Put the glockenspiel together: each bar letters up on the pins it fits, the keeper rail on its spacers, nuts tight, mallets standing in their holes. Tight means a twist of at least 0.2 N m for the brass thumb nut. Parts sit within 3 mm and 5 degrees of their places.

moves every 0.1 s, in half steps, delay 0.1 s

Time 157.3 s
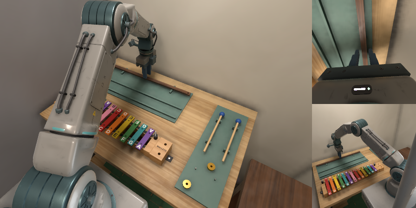C547 R488643436500600500550500587028e470545360

R501524499
R501510499
hold
hold
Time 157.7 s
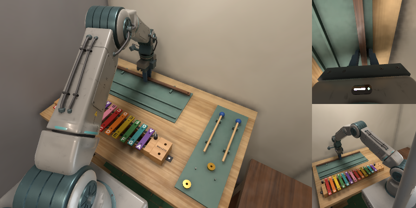C547 R488649436500600500550500587028e471548361

R500500500501500499472
hold
hold
hold
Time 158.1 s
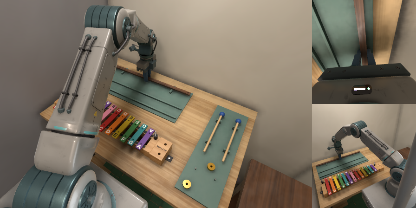C547 R488649436500600500550499587017e471547361

R500496500
R500486500
R500470500
R500444500
R498424496e489462482
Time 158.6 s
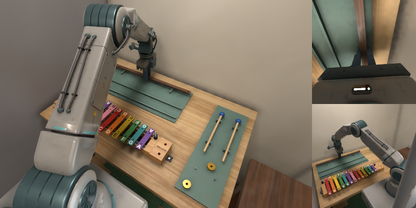C547 R488646436501600501550499587017e470546360

R487420478
R472432456
R460458434499502501500
R452484419
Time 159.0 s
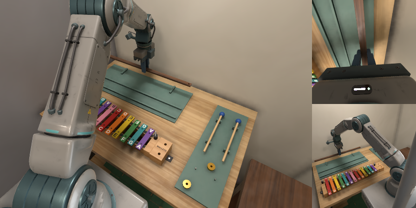C547 R486630432501600501550499587017e467534353

R447498412500504500500
R447500412499504499500
R448498411497504500500
R449500414499504501500
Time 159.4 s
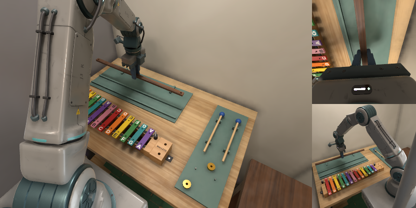C547 R475628414500600501552499585017e462520342

R447498412500504500500
R447498412500504500500e467460444
R447498412499504499500
R449500414497504500500
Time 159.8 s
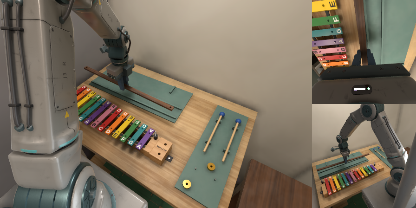C547 R464628395500600501555499583017e456510330

R455500422499504501500
R461502433
R472504453
R484508473
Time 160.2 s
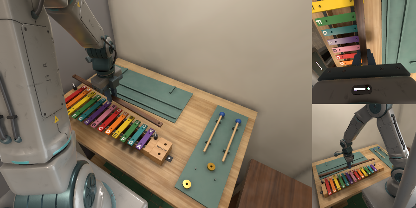C547 R454629378500600501557499582017e452504319

R494508489
R498506496
R500504500
hold
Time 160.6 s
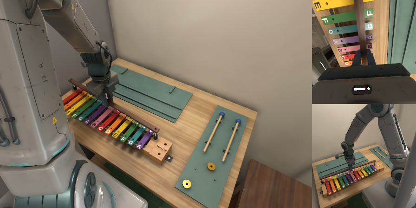C547 R452630374500600500557500582017e451504318

hold
R500500500
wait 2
R500500500
R500502500
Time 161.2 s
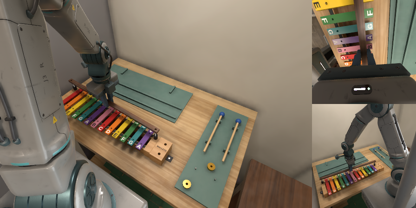C547 R452631374500600500557500582017e451504318

R500506500
R500510500
R500510500
R501510499
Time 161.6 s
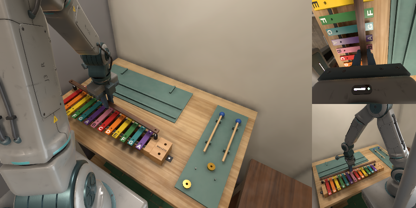C547 R452632374500600500557500582017e451504319

R501508499
R500506500
R500506500
R500506500500502500500
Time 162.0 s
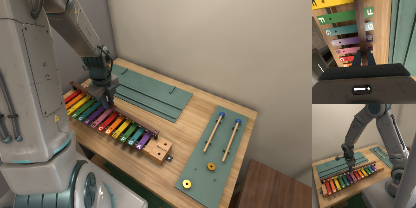C547 R452634374500600500557500582017e451505321

R500508500
R500510500
R500510500
R501510499
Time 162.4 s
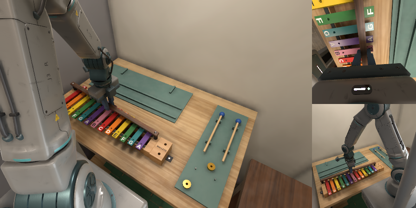C547 R452636374500600500558500582017e451506322

R501512499
R500512500
R500508500
R500500500
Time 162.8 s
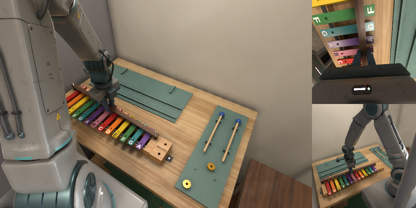C547 R452638374500600500558500582017e451507324

hold
hold
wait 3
R500500500500500500510
R500500500500500500509
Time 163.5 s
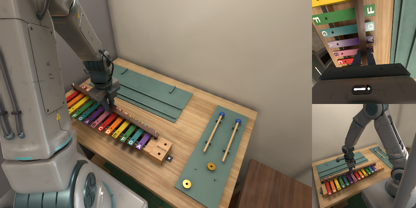C547 R452638374500600500558500582017e451507324

hold
hold
R500496500
R500486500
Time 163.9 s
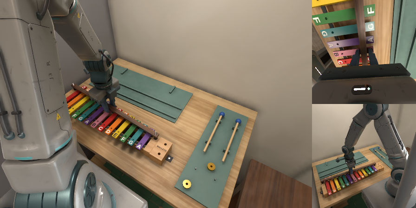C547 R452638374500600500558500582026e451507324

R503470497
R512450489
R526442475500504500511
R551460449500518500500
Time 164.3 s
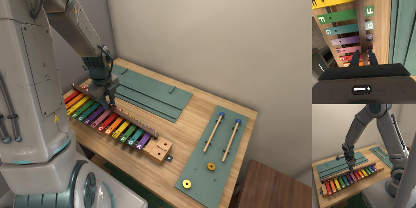C547 R453632374500600500558500582026e452504318

R572482425500532500500
R583496416499544499500
R585498415499552499500
R585500415500560500500
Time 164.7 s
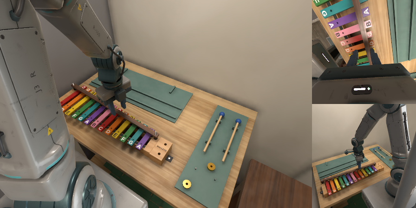C547 R467626360500600501574500567037e456499305

R583500413500564500500
R582500415499564499500
R582500418499564499500
R585500418499566499500
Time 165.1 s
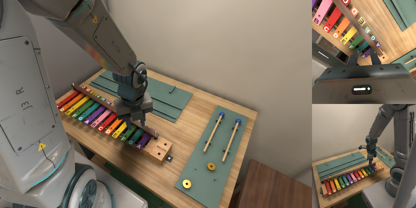C547 R485626341500600501596500528037e460497295

R585500418499566499500
R585502415497564500500
R585502415499560499500
R586500416499552499500
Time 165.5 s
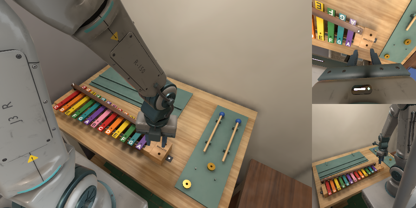C547 R503626324500600500598501480037e463496291

R583504419500544500500
R575524428500530500500
R562546440499518499500
R536562465e572530557
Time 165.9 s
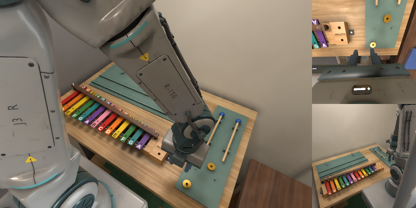C547 R521628306499600501586501450037e471498293

R512566489
R500552500
R500532500
R500514500
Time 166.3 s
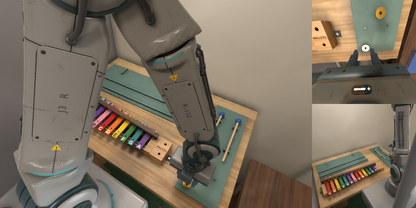C547 R525641302500600500585500447037e485504303

hold
R501500501
hold
hold
R500502500
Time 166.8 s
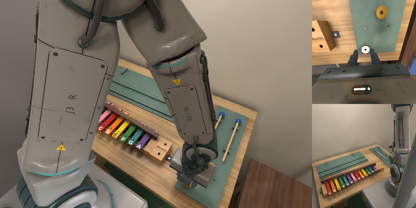C547 R525643302500600500585500447037e487505303

R504506496
R508512494
R507518495499502501500
R501524499
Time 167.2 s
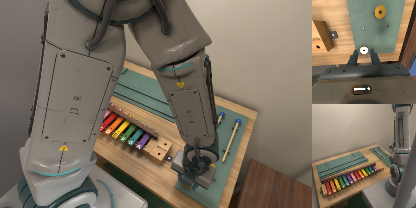C547 R527644301500600500585500447037e489506304

R500520500
R500512500
R500506500
R500504500501500499482
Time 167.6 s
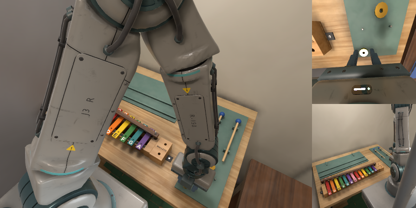C547 R527648301500600499584500446037e494508305

hold
R500500500500500500500
hold
R500498500
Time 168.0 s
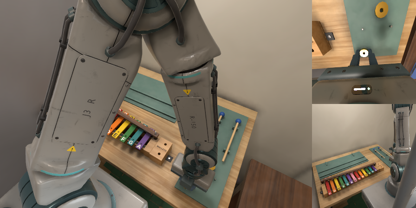C547 R527649301500600500584500446024e494508304

R500486500
R500468500
R500440500
R496418504
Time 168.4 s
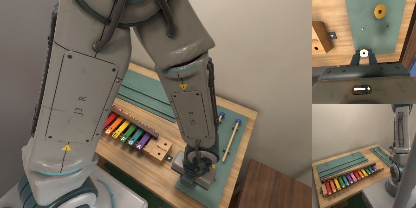C547 R527644301500600500584500446024e491506304

R480416528
R462430557
R447460586
R436486601
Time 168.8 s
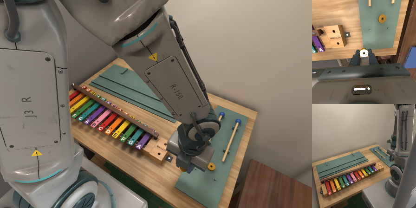C547 R521627310500600500584500446024e472499297

R432500606
R435502603
R444500589
R453502573
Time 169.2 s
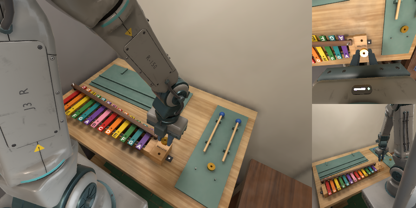C547 R507627331500600500584500446024e465498299

R469504550
R482506529500498500500
R494508513
hold
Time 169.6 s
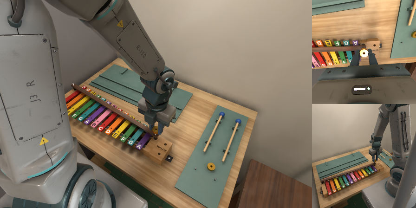C547 R501628341500600500585500447024e463499304

R500504500
R500502500
R500502500
hold
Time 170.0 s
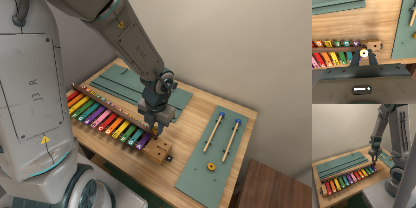C547 R500629341500600500585500447024e463499305

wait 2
R500500500
R501502501
R500506503
R500510503
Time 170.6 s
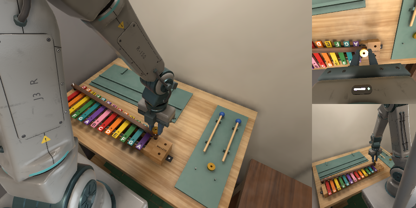C547 R501629341500600500585500447024e463500306

R500510500
R501512499
R500512500
R500508500
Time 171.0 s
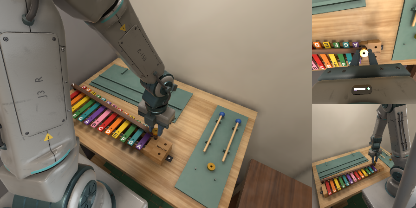C547 R500632341499600499585500447025e464500308

R501504501501500499500
hold
hold
R501504501500542500500
R501502499500584500500e482504514
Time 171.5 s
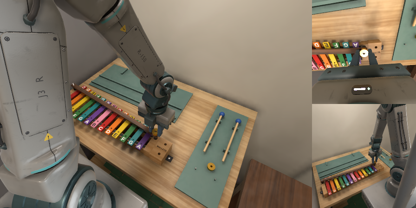C547 R500632341500600500585500447024e464501308

R501502499500600497500
R501502499499602499500
R501502499499604499500
R501502499499604499500
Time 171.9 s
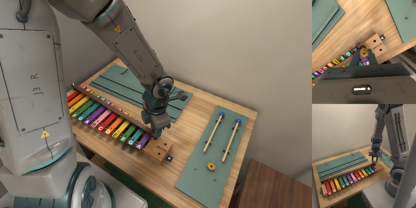C547 R501632341500600500534500406024e460501311

R501502499499602499500
R500502497499602499500
R500502497499602499500
R500502497499602499500e466514532
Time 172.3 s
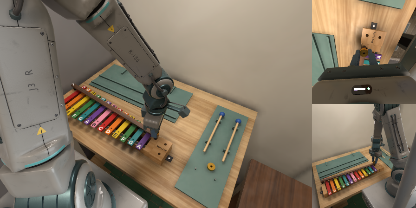C547 R500632341500600501460500408024e456502314

R500502497499602499500
R500502497497602500500
R500502497497602500500
R500502497499602499500
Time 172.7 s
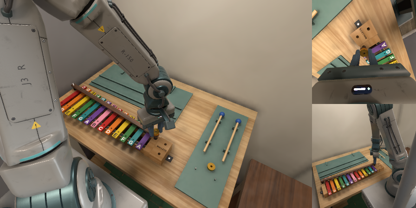C547 R500632341500600501408500460024e449505320

R500502497499602499500
R500502497497596500510
R500502497497562500509
hold
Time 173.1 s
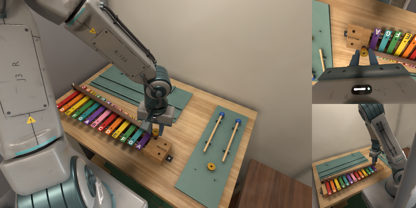C547 R500632341500600501405499532035e442510327

hold
R500500500500492500500
R500500500500454500500
R501500501500414500500
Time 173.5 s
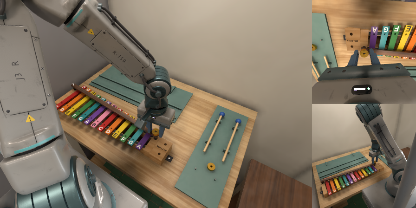C547 R500632341500600500408500539033e441511328

R501500501501392501500
R500500500501388501500
R500500500501390501500
R500498500500390500500
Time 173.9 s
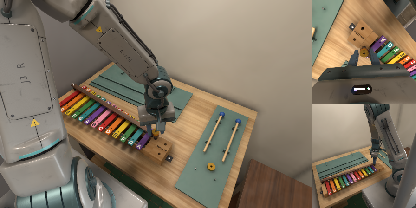C547 R500633341500600500405500469033e449506321

R500498500500390500500
R499500501501390501500
R500500500501390501500
R500500500501390501500e520494483
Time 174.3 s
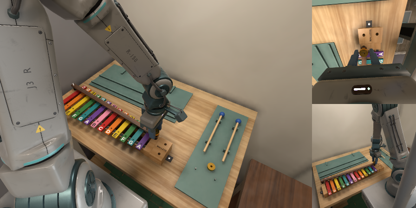C547 R500632341500600500458500409033e456502315

R500500500500390500500
R500500500500390500500
R500500500500390503500
R500500500500390503500
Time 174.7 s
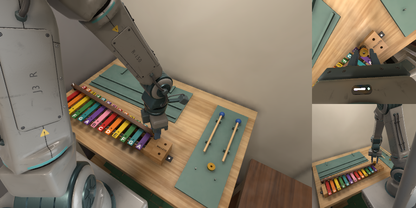C547 R500632341500600500538500407033e460501311

R500500500500390500500
R500500500500388500500
R500500500501388501500
R500500500501390501500
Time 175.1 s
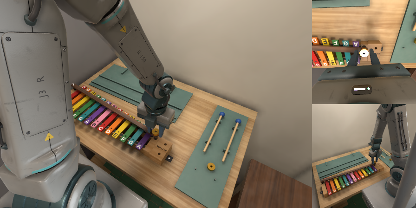C547 R500632341500600500594500465033e465500308

R500498500501390501500
R500498500500390500500
R500500500500390500500
R500502500501390501500
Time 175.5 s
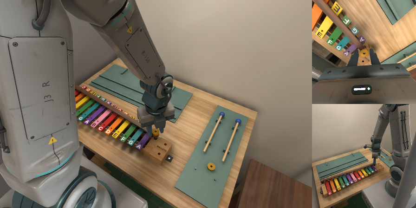C547 R500632341500600500590500544033e468500305

R500500500501390501500e508500494
R501500499500390500500
R500500500500390500500
R500500500501396501500
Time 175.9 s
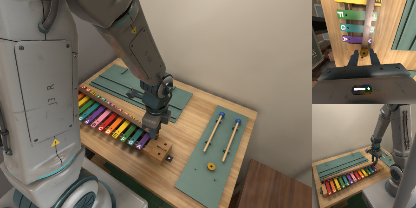C547 R500632341500600500529500596033e470500304

R500500500501434501500
R500500500500476500500
hold
hold
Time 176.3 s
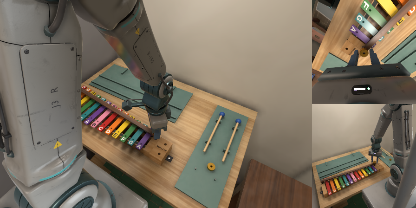C547 R500632341500600500479500598033e472500302

R500500500500502500484
hold
R500500500500500500500
hold
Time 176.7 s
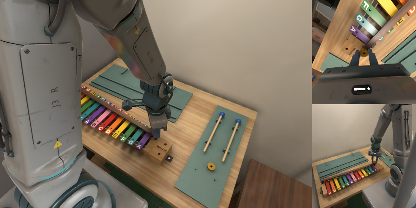C547 R500632341500600500480500598026e472500302

R500500500500508500500
R500500500500546500500
R500500500500586500500
R500500500499606499500
